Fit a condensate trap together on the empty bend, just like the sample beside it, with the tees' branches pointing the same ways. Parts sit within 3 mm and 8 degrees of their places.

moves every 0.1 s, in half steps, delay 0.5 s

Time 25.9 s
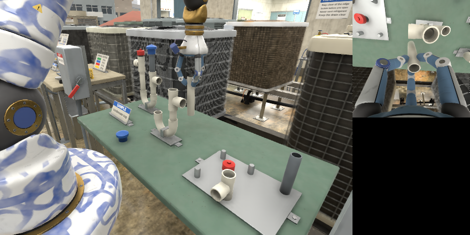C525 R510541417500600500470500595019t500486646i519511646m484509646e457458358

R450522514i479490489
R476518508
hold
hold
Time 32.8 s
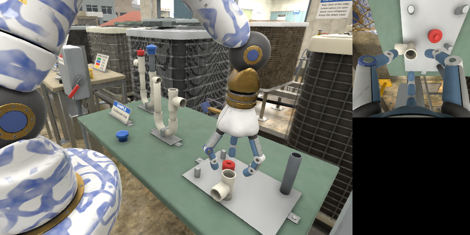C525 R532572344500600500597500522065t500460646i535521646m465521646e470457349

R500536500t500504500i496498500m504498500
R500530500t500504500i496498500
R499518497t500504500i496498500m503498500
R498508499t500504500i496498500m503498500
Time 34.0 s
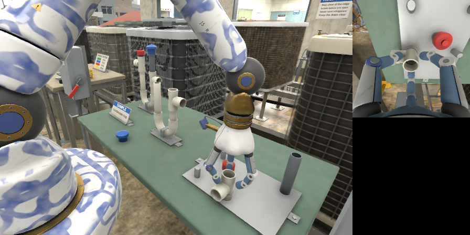C525 R532583344500600500597500523041t500472646i524514646m475515646e476462351

R500454500500510500500t500505498i494496497m506497497
R498440504500516500500t500515493i482489490m518490491e465478498
R487436516500520500500t500525487i472484481m528484482e454476498
R474438529499522502500t500526486i470483479m530483480
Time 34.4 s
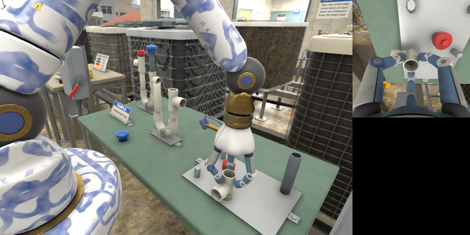C525 R532583344500600500597500523033t500476646i521512646m478513646e476462351

R460446542499524502500
R455456551500526500500t500524487
R451462556500528500500
R451464556500528500500
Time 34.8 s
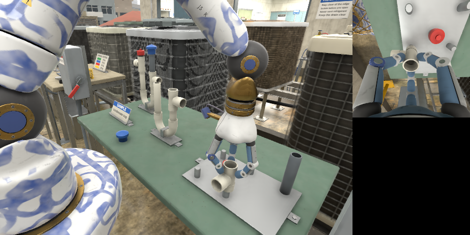C525 R532574344501600500599499516029t500477646i519511646m480511646e470458350

R450464557499530502500
R450464557499532502500
R450464557500534500500e450492496
R450464557500536500500
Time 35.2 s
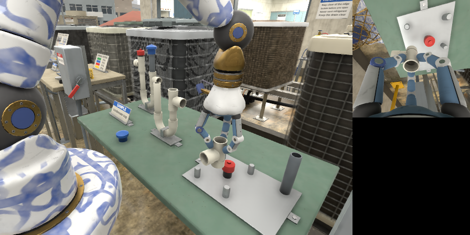C525 R524562353500600500600500499027t500479645i519511646m480511646e458453348

R450464557500536500500
R452464558500536500500
R450464557500536500500
R452464558500538500500
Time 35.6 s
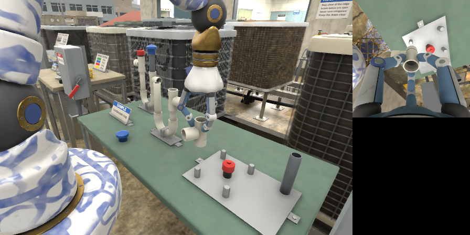C525 R514554365500600500597500477027t500479645i519511646m480511646e447449347

R453464559499538502500
R455464560501536503500
R457464561502536501500e464514522
R459464562500534500500e464518526
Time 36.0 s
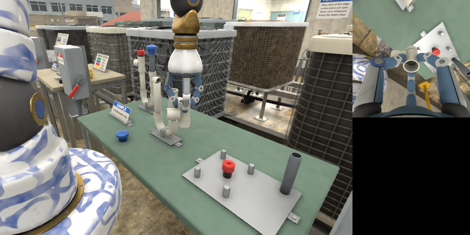C525 R503547378501600500588499452027t500479645i519511646m480511646e437448346

R460466567500534500500
R465466567500534500500
R471464568500532500500i470484480m529482480
R476466571500530500500
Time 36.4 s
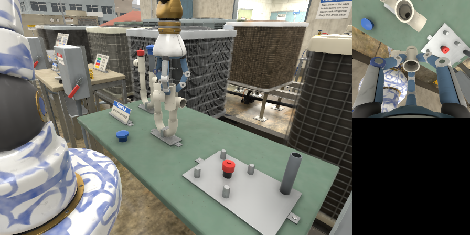C525 R493539391500600500571500430027t500479645i519511646m480511646e430449347

R484470578502528501500
R490476576502526501500
R492494563502524501500
R494510546500520500500
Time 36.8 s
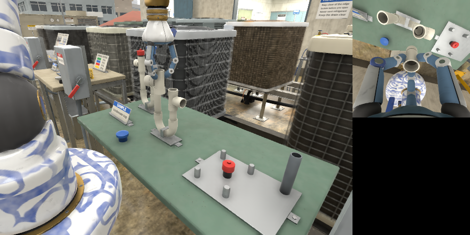C525 R484531405500600500551499414027t500479645i519511646m480511646e423454354

R497510523500512500500
R500504509502504501500
R500500500
hold
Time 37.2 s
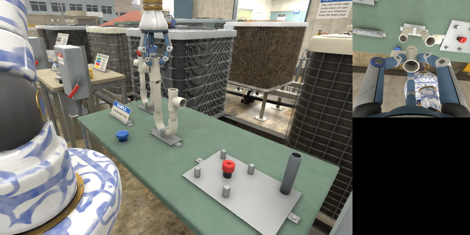C525 R480524421500600500531499405027t500479645i518511645m480511646e423461364

hold
hold
R501498498
Rm531483480
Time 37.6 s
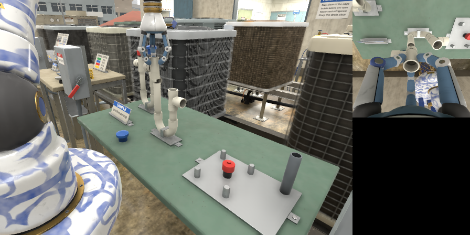C525 R480526427500600499522499402027t500479645i518511645m480511646e424465369

R501498498
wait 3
R504502505
R507504508501502503500
R508508506
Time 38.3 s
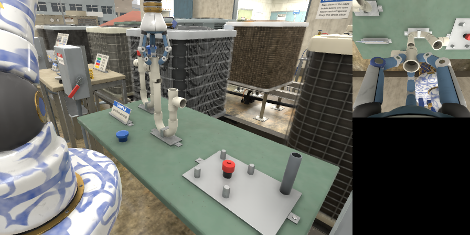C525 R480526427500600500522500402027t500479645i518511646m480511646e424464368

R506510505502502501500
R503512504
R502514501
R500518500
R500520500
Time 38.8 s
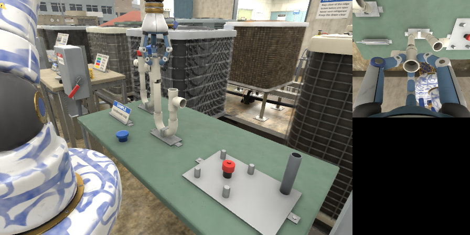C525 R481527428499600500521500402027t500479645i518511646m480511646e425465369

R501522498
R503524499
R503532499
R500536500
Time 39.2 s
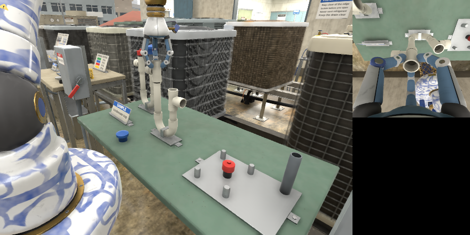C525 R481530429499600501521501402027t500479645i518511646m480511646e425466370

R500534500e492514511
R500526500
hold
hold
